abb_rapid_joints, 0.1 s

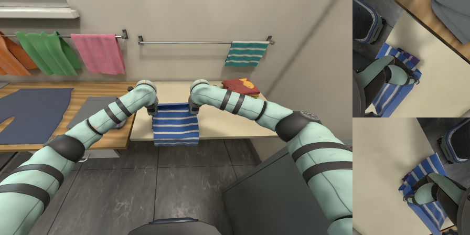R joints 82 43 -63 87 83 -89 -100, 668 -112 852, 89 12 -44, -44 -6 -90, 0, tips 14 33 105, 18 42 106, 3 37 105. L joints 73 30 -44 84 75 -105 -101, 669 82 852, 89 -13 -44, 44 -6 90, 0, tips 13 -33 106, 17 -42 105, 2 -40 106. Torso joints 161. Base. Head -3 34. Camera 205 -5 1272, 67 -4 -74, -5 -100 1
T_ROB_R: MoveAbsJ [82.3,43.1,-63.5,87.0,83.3,-88.8,-99.9], vmax, fine, tool0;
T_ROB_R: g_MoveTo 0.0;
T_ROB_R: Set_thumb [14.1,33.2,105.1];
T_ROB_R: Set_index [17.9,42.3,105.5];
T_ROB_R: Set_middle [2.6,36.7,104.6];
T_ROB_L: MoveAbsJ [72.7,30.2,-44.1,83.7,75.2,-105.0,-101.2], vmax, fine, tool0;
T_ROB_L: g_MoveTo 0.0;
T_ROB_L: Set_thumb [13.3,-33.2,106.0];
T_ROB_L: Set_index [17.1,-41.7,105.3];
T_ROB_L: Set_middle [1.7,-40.1,105.8];
Set_torso [161.5];
Set_base [0.0,0.0,0.0];
Set_head [-2.9,34.4];

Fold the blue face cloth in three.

T_ROB_R: MoveAbsJ [82.3,40.6,-63.3,81.0,83.8,-87.2,-104.1], vmax, fine, tool0;
T_ROB_R: g_MoveTo 0.6;
T_ROB_R: Set_thumb [15.4,54.9,95.9];
T_ROB_R: Set_index [15.8,27.4,98.2];
T_ROB_R: Set_middle [4.2,31.3,102.0];
T_ROB_L: MoveAbsJ [73.6,28.2,-44.2,77.3,74.4,-101.8,-105.7], vmax, fine, tool0;
T_ROB_L: Set_thumb [15.4,-58.4,95.7];
T_ROB_L: Set_index [16.2,-28.3,99.2];
T_ROB_L: Set_middle [4.4,-31.6,101.1];
Set_base [-0.2,0.0,0.0];
